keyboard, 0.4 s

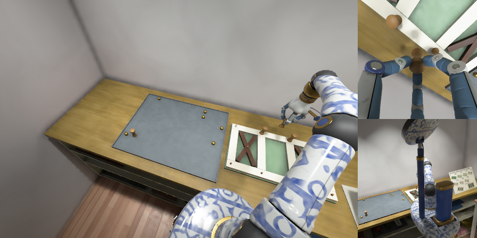R 559 606 485, 0 100 1, -99 0 17, 22, tips 0 -19 146, 17 9 146, -16 10 146. Base. Camera 773, 0 78 63, 100 0 0

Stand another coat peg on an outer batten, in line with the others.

> d56 f5 s28 q22 x15
